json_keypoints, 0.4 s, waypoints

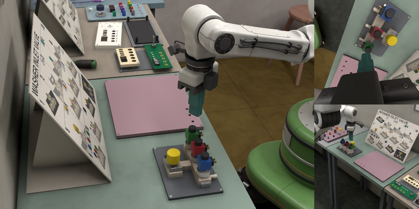R 821 92 133, 0 0 -100, 97 23 0, 0. Base. Camera 1449 757 744, -51 -66 -55, -80 60 2
{"arm": {"points": [821.0, 91.8, 253.1, 811.3, 89.3, 133.1, 830.7, 94.0, 133.1]}, "base": [0.0, 0.0, 0.000]}

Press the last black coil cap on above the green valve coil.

{"arm": {"points": [785.0, 108.4, 299.7, 756.9, 101.6, 179.7, 813.4, 115.1, 179.7]}, "base": [0.1, 0.0, 0.000]}
